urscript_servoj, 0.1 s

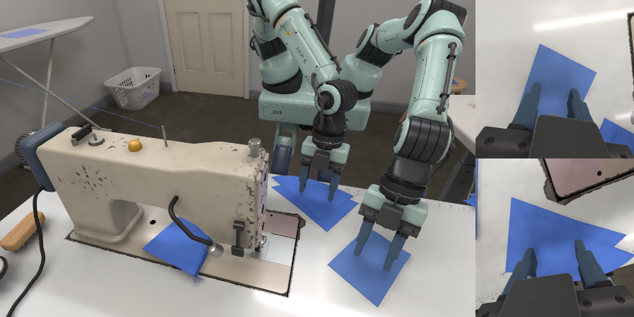R joints -23 52 7 84 -44 48 66, 431 48 33, 14 -2 -99, -18 -98 0, 57. L joints -1 54 -1 61 -17 40 -13, 587 161 33, 32 -12 -94, -35 -94 0, 42. Torso joints 291. Camera 971 21 492, -78 -24 -58, -28 96 -2
servoj([-0.4076, 0.9014, 0.1163, 1.4684, -0.7661, 0.8437, 1.1468]) # right
rq_move(99) # right
servoj([-0.0260, 0.9346, -0.0123, 1.0620, -0.3006, 0.6969, -0.2355]) # left
rq_move(142) # left
set_torso([0.291])

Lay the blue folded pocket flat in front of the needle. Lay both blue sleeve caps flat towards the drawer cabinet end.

servoj([-0.3894, 0.9164, 0.1361, 1.4685, -0.7955, 0.8397, 1.1660]) # right
servoj([-0.0217, 0.9475, -0.0128, 1.0610, -0.3010, 0.6848, -0.2363]) # left
